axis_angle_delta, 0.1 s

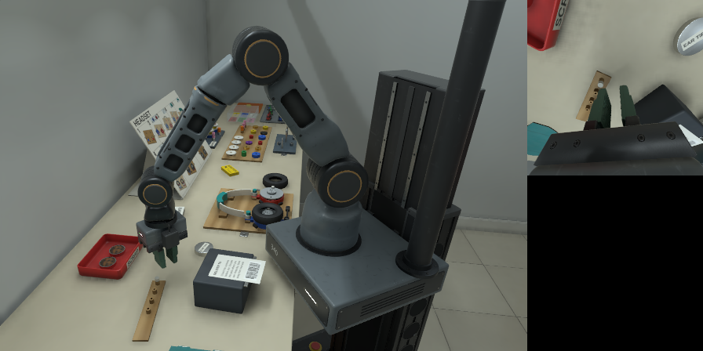R 433 -110 64, -1 0 -100, -96 -26 1, 18. Base. Camera 531 601 621, -39 -81 -44, -91 42 3

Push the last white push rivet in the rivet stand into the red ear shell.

position: 2.0 1.3 -2.1; rotation: 0.14 -0.09 0.99 3.0
base: 0.0 0.0 0.0
